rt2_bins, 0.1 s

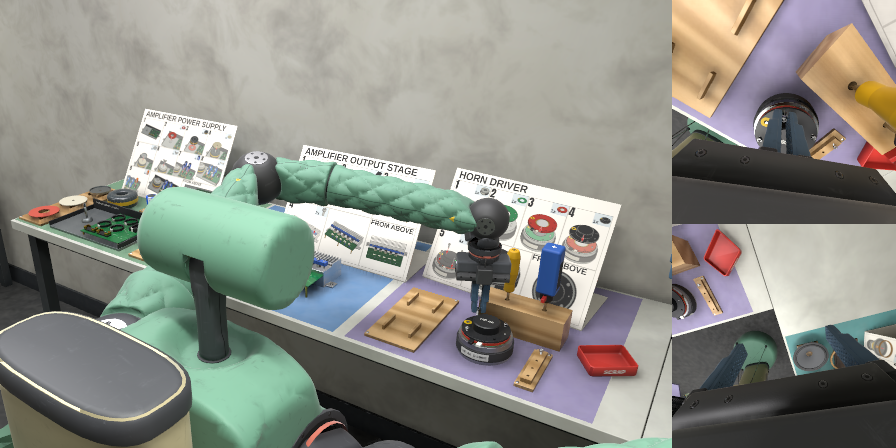R 644 -512 336, 0 0 -100, 0 -100 0, 110. L 768 -86 84, 0 0 -100, 49 -87 0, 8. Camera -435 -538 828, 75 52 -40, 57 -82 0

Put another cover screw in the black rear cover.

0 128 128 128 128 128 128 0 128 128 126 128 128 128 243
